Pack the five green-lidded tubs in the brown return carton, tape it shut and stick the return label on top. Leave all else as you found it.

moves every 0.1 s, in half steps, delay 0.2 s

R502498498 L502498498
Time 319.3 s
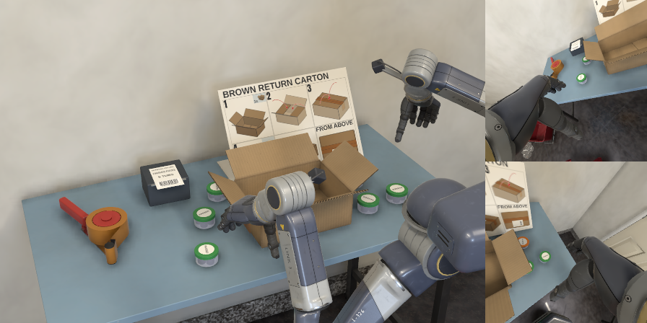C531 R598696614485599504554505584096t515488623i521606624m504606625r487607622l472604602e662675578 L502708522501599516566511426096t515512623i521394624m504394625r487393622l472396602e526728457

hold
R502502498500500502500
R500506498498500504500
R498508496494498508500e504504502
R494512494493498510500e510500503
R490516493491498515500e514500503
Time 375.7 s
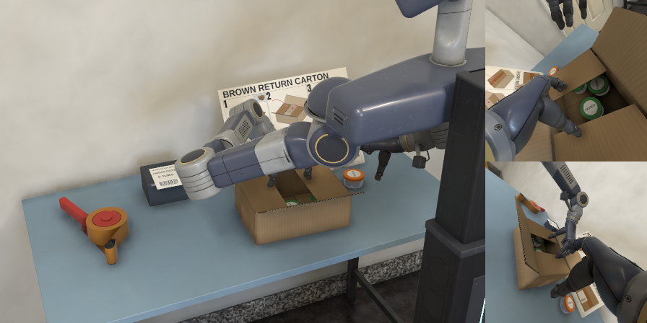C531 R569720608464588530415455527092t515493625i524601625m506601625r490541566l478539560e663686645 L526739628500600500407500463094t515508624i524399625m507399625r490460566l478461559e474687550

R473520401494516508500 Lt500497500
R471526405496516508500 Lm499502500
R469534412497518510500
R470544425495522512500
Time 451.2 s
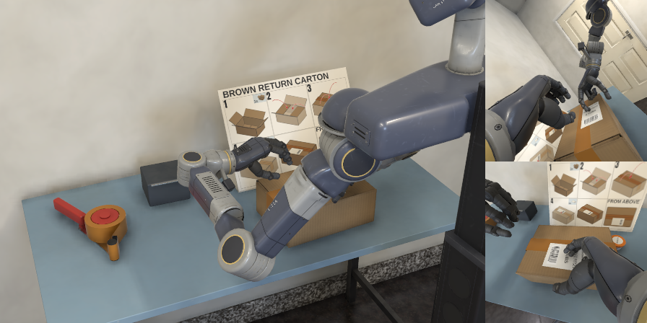C531 R551735605443578476474510596072t515503625i524590626m507590625r490540566l479539560e652697635 L520715602567567532440574472030t515476624i521431626m504431626r487431621l473429609e498713513

R471480484e454502500
R455492476e436508497
R465512482e456510494
R485524491
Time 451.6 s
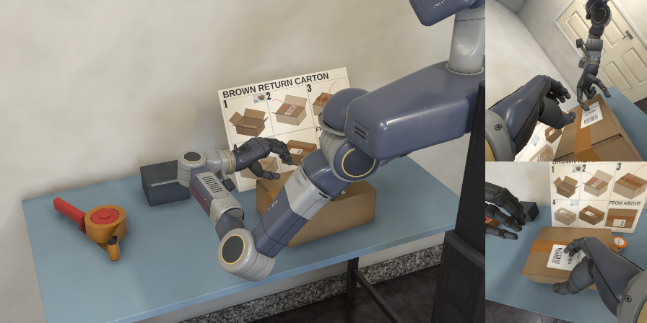C531 R548732604443578476474511596072t515503625i524590626m506591625r490540566l479539560e646698635 L520715602567567532440574472030t515476624i521431626m504431626r487431621l473429609e498713513

R498518496
R502510498
R502510498
hold
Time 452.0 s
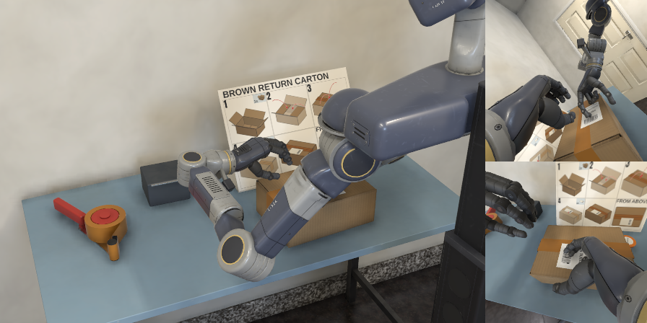C531 R542735601443578476474510596072t515503625i524590626m507590625r490540566l479539560e641700634 L519715602567567532440574472030t515476624i521431626m504431626r487431621l473429609e498713513

hold
R506486498m498502502 Lt500504501i500496500m500495500r500495500l500495500
R514464501m497502502 Lt500512501i500488500m500487500r500487500l500487500
R531444512m499500501e525472517 Lt500519500i500481500m500482500r500484501l500481499
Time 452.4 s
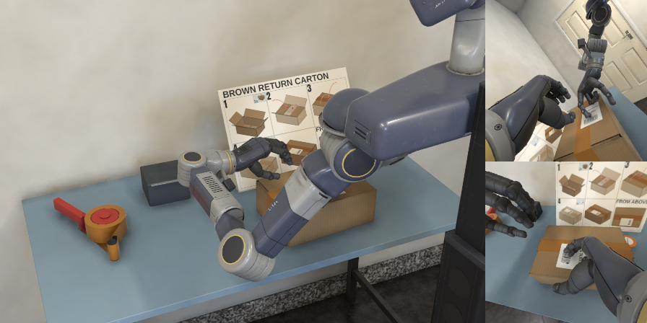C531 R542735601442578477474509596071t515503625i524590626m508589624r490540566l479539560e641700634 L520715602567567532440574472030t515476624i521431626m504431626r487431621l473429609e498713513

R551438521m500499500e547462520 Lm500485499r500485500l500486499
R564438527m501499499e565462515
R566438527e573464510 Lm500497500
R566438527e574462504
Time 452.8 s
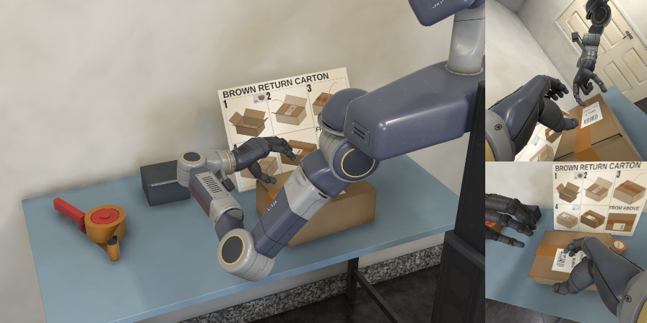C531 R548725604443578476474511596072t515503625i524590626m505591626r490540566l479539560e646695637 L519715602567567532440575472064t515492625i521413626m504414625r487414622l473410608e498713513

R564438529e578460498
R564438529e584456492
R559442525
R537464512
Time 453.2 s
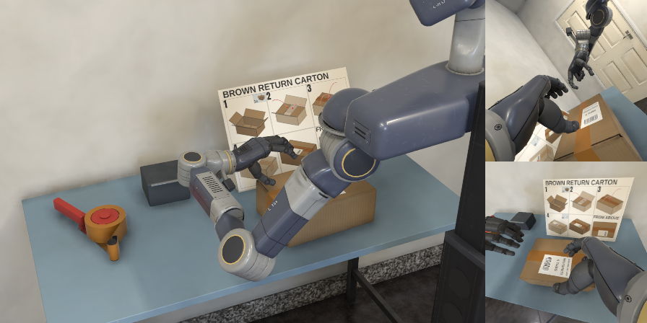C531 R563711611443578476474511596072t515503625i524590626m506590625r490540566l479539560e663687638 L520715602567567532440575472070t515495624i521411626m504411625r487410621l473409608e498713513

R512488503
hold
hold
hold
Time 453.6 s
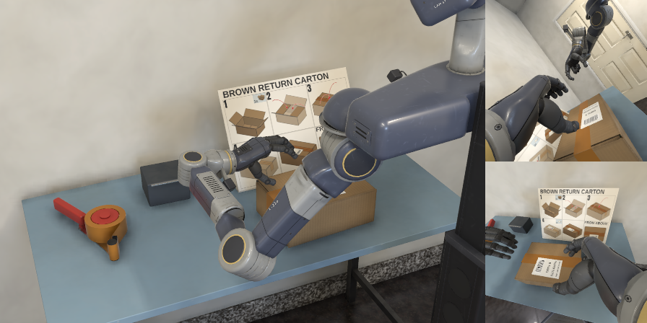C531 R571703614443578476474511596072t515503625i524590626m506590625r490540566l479539560e674681636 L520715602567567532440574472070t515496624i521411626m504411625r487410621l473409608e498713513

hold
hold
R502500498
hold
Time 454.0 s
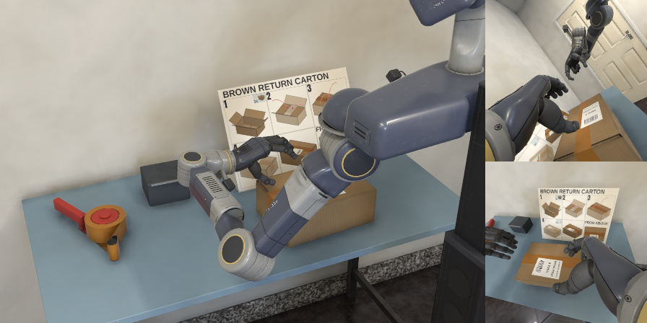C531 R571703614443578476474511596072t515503625i524590626m506590625r490540566l479539560e674681636 L520715602567567532440574472070t515496624i521411626m504411625r487410621l473409608e498713513

hold
hold
hold
hold
